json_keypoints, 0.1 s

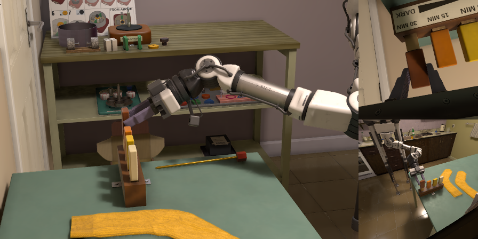R 903 129 968, 88 1 -47, -2 100 0, 34. Base. Camera 984 1383 1445, -15 -92 -36, -99 17 -2
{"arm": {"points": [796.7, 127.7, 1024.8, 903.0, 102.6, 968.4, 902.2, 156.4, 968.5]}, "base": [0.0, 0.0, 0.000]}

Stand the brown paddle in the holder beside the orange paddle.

{"arm": {"points": [796.8, 127.4, 1011.0, 903.0, 107.6, 954.4, 902.2, 151.4, 954.6]}, "base": [0.3, 0.2, 0.000]}
